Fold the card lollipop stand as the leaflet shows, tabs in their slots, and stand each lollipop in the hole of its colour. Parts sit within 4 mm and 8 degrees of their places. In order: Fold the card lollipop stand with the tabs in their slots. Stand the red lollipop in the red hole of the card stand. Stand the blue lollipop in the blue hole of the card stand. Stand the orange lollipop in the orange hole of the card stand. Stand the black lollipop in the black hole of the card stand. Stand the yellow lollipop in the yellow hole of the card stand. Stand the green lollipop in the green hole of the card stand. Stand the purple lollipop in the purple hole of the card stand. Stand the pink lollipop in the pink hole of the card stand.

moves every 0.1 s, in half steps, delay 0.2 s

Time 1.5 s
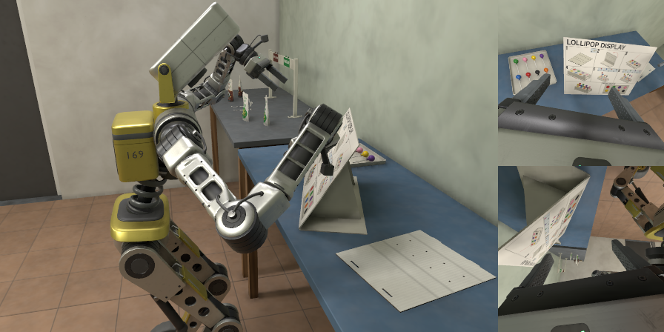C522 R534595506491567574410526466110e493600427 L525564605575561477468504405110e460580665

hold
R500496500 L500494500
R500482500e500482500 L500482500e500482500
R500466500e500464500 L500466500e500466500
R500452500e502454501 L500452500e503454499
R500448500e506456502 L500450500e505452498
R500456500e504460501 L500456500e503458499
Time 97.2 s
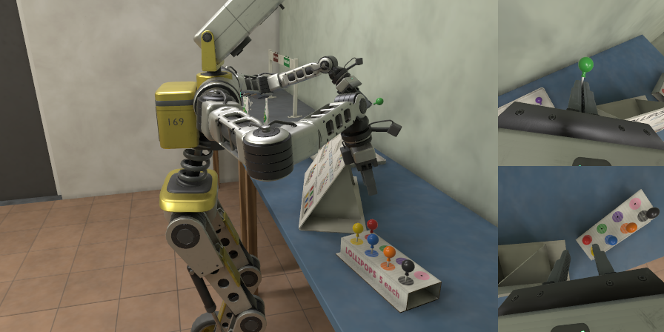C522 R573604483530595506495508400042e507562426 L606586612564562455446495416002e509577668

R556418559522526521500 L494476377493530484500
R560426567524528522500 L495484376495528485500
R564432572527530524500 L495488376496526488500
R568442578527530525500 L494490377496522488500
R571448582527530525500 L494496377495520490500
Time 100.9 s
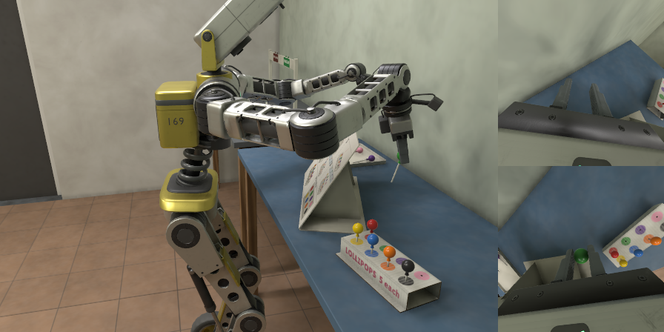C522 R594594493529595510486514402025e527558439 L626590590564561453444495417034e531580648

R461570418487488489500 L496564608506458522500
R464568432494494493500 L478572599508456523500
R474560451 L463578593508456523500
R485548473 L449578581506458522500
R492534486 L435582571507462520500
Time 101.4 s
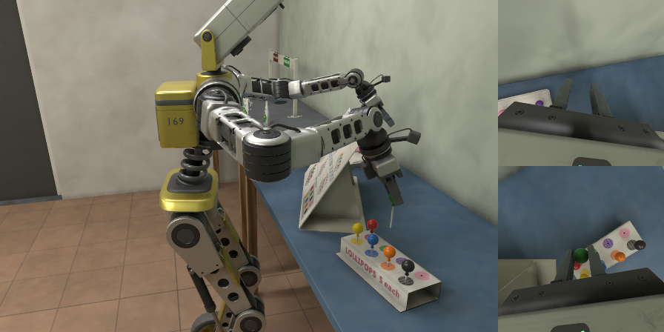C522 R584612471542591501503500400025e504563425 L627607619562576483481493402034e527580653

R498520495 L429582560506466517500
L426582552504468517500
L437574540503476514500
L460556525502488507500
R500500500 L482534512501496503500
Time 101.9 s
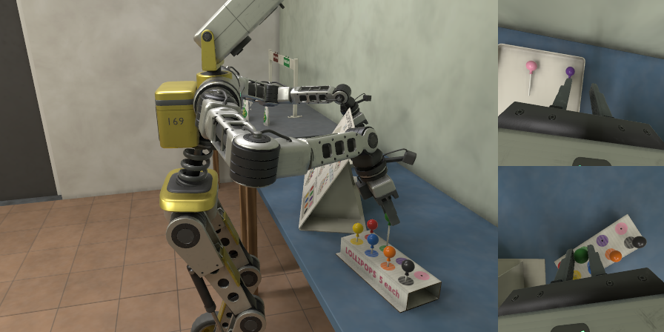C522 R582620466542591502503500400025e500564423 L610628637550586507517498401034e516584661

L494516504
hold
hold
hold
R498504499 L514526501500502500492
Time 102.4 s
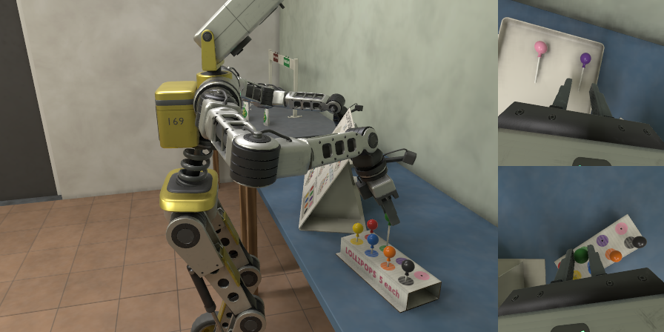C522 R582620466542591502503500400025e500564423 L604637641546588510522500403034e512587663

R498508499 L527552502
R501508498 L529560503500502500500
R501506498 L525546503
R500508500 L516528504
R500512500 L510514502
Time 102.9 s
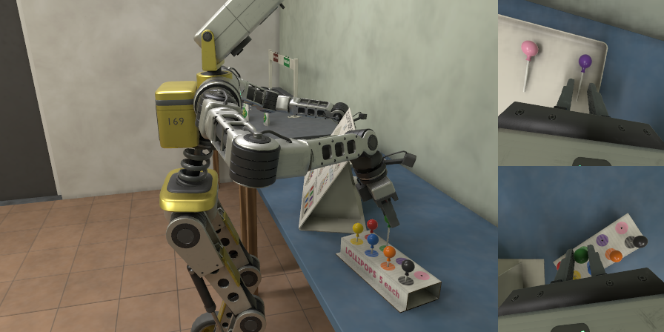C522 R582621466542591502503500400025e500564423 L609647642546588510521500402026e515590659

L504506501
hold
hold
L500500500500500500474
hold
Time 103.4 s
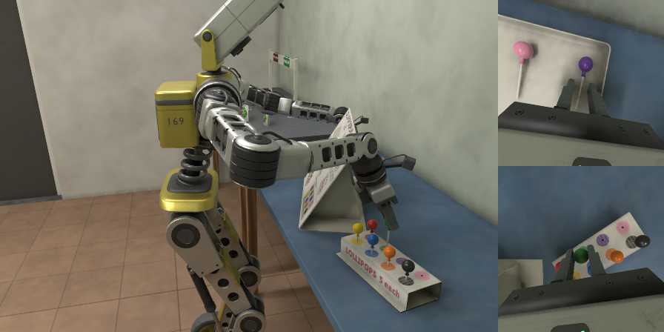C522 R582623466542591502503500400025e500565423 L611650642547588510521500402026e517591657

hold
hold
hold
hold
hold
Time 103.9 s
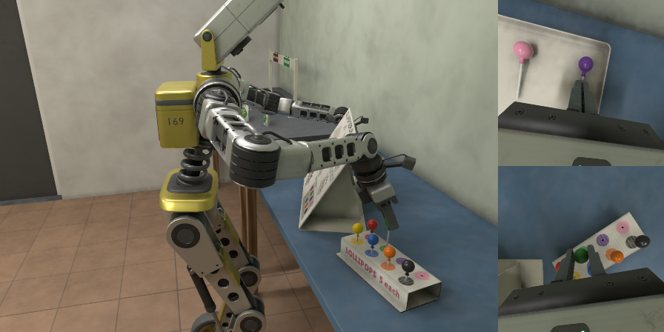C522 R582623466542591502503500400025e500565423 L611650642546588510521500402002e517591657

R499518502 L501484498
R499536502498500499500 L503464497
R500542500 L509440495500502500500
R500540500 L513420488499506497500
R500528500 L522400476497516490500
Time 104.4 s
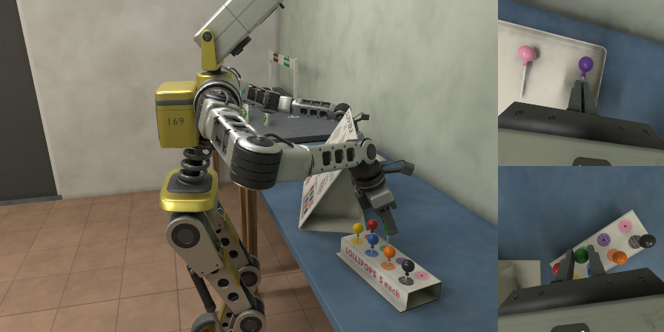C522 R581628466543590501503500400025e501565424 L612645641547588510521500402002e517590657

R500516500500500500511 L528386466497528486500
R500506500 L530382456494536483500
L529384447493542480500
L524392439492546476500
R499498502500500500506 L518402432492548476500
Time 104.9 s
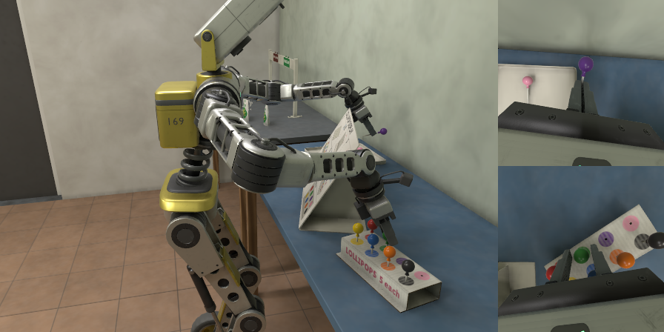C522 R582633466543590501503500400036e502567424 L618616633557582495498495400002e519582659

R499478504 L510414425492548476500
R500454511 L502424413491548475500
R511430528506504507500 L493434398491548475500
R521414549512512513500e549486517 L486444389492548476500
R531410564516518519500e570480530 L480454381494544478500e518502481
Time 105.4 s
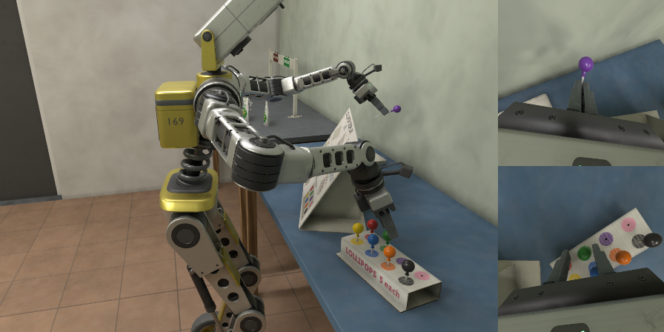C522 R582627468542591501502500400042e501566424 L621592612564566462454494411002e522578659

R534414571521524523500 L474462376493540480500e520506476
R535420574526528527500 L468470374494534483500
R533426573530530529500 L465478375495528485500
R534432571530530529500 L465486375496524488500
R534434571530530529500 L465490377495522490500
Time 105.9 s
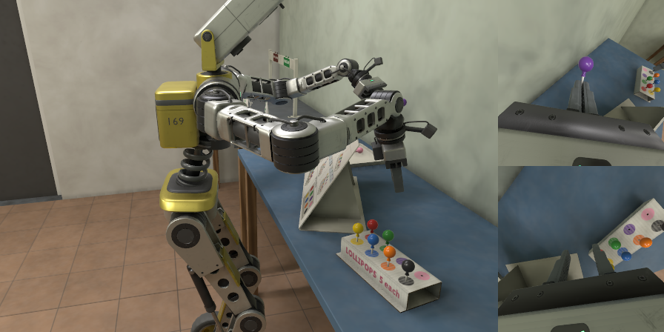C522 R591602488522597515477519405042e523561435 L614581576556551435423503436002e529581650

R535436574528528528500 L465492377497518492500
R536434577528528528500 L463494382498512493500
R539432582528528528500 L469498404500506496500
R540432589525528525500 L480500432
R540438595519520518500 L490500466
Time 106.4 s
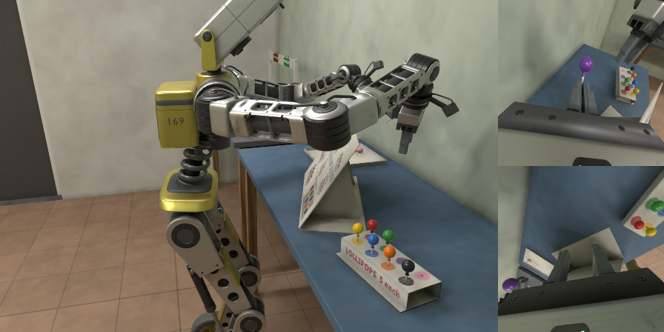C522 R599585506503594534449531420042e537556449 L605579547550546426415507447002e535582640

R536446594511512511500 L495500490
R523468582505506504500
R510492566502502501491
R499510547
R496516526
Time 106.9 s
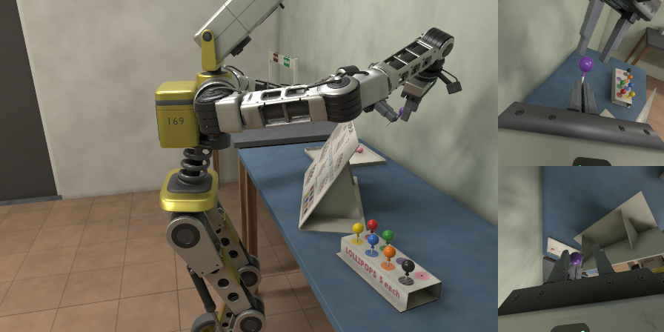C522 R607572532497589545435532431040e549548476 L603579540550545426415507448002e538583635

R496510511
R499504504501500498488
hold
hold
hold
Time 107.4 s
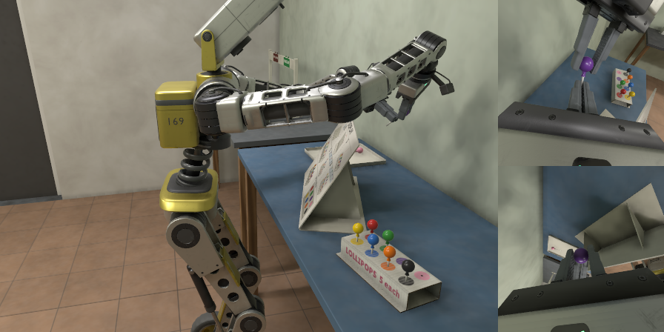C522 R607574535497589546435533432025e549549476 L603579540550546426415507448002e538583635

L500500500498502499532
hold
hold
hold
R501498498 L496498505
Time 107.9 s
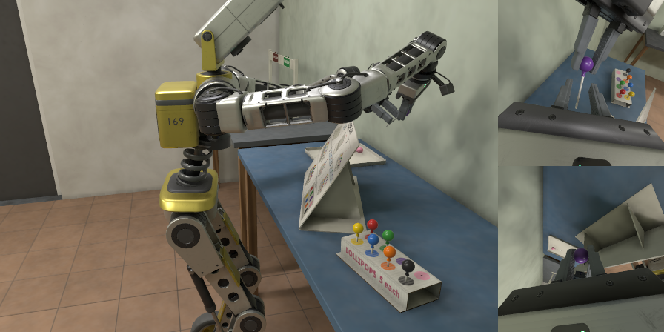C522 R607575535497589546435533432025e549550476 L603579540549545425415507448034e538583635

R503494493 L489492517
R503492475497498497500 L484486535501494503500
R500496451490492492500 L483486554502488507500
R492512422482484485500 L486486578503480510500
R484532399477476476500 L491486604506474513500
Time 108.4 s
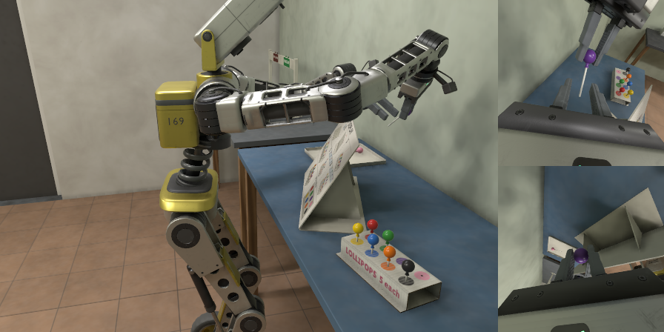C522 R607574532498590544437533430025e549549475 L601577545551546427416506446034e536582638

R476546387474472473500 L495488621505472515500
R471552388472470472500 L498492624504470517500
R472554392470468471500 L500498625504468517500
R473556395469468469500e433518413 L502502626506466517500
R473556395469470469500 L501512627506464517500
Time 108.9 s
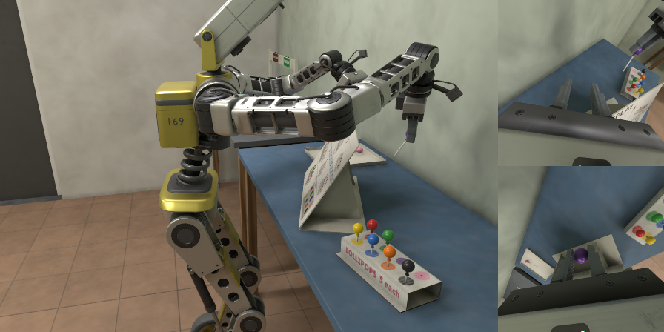C522 R602584504513596524463527411025e540553454 L599574575560556443432499427034e527578654

R471556394470470471500 L501520627505464519500
R470558396473472475500 L500532625507462520500
R471562398477474476500 L502544621507460520500
R470564400482480480500 L500554616507460520500
R469568404487488489500 L499564611505462519500
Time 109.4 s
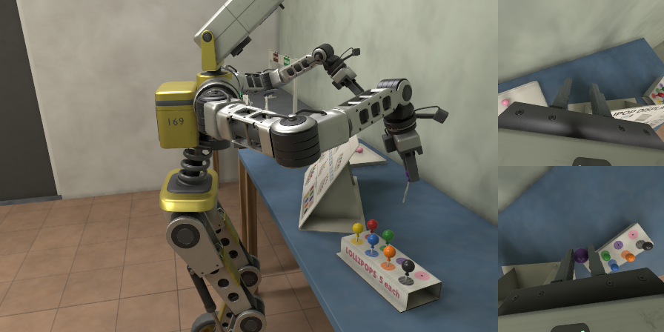C522 R594599476535593506495508400025e520559433 L599579609565569468462494408034e514574666

R472568418493494495500 L499574605506466517500
R480560441 L498582598506468517500
R488548465 L498586592505470515500
R494536483 L498590587505472515500e479502509
R498520493 L498594583506474513500e483506506
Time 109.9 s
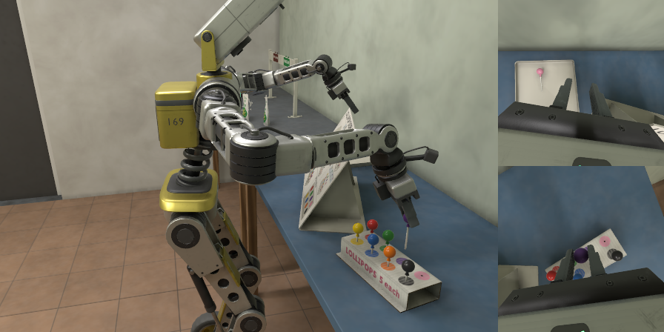C522 R587618454542591502504500400025e499563423 L598601640558581494497495400034e503575672

R499508497 L497596578505476510500
L497600574503478510500
L500600571503480510500
L501588556503486508500
L505566536
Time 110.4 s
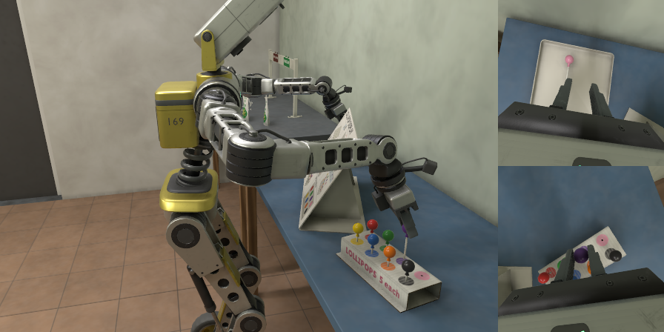C522 R587620453542591502504500400025e498563423 L598624659549587507518498402034e500577672

L505538519
L502514507
hold
hold
hold
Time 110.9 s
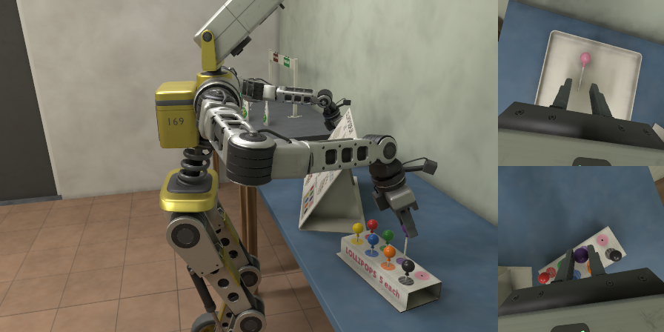C522 R587620453542591502503500400025e498563423 L598637666547588510522500402034e501582671

R500504500 L516526502500500500492
R500506500 L533552504500502500500
R500508500 L533560504
R500508500 L526546506
R498510499 L516530504
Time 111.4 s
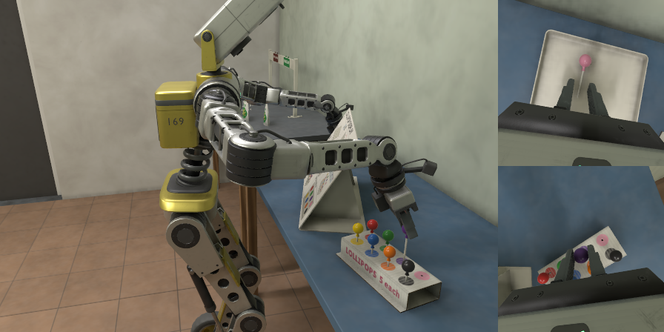C522 R587621453542591502503500400025e498563423 L603644667547588510521500402026e505584668

R500512500 L510516502
R500508500
hold
hold
L500500500500500500474
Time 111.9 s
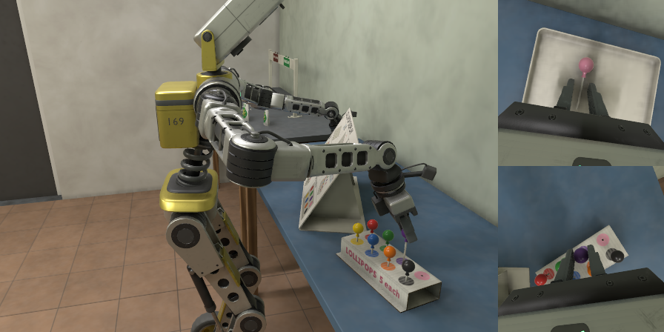C522 R587623453542591502503500400025e499564423 L606650668547588510521500402026e509588664

hold
hold
R500500500
hold
hold
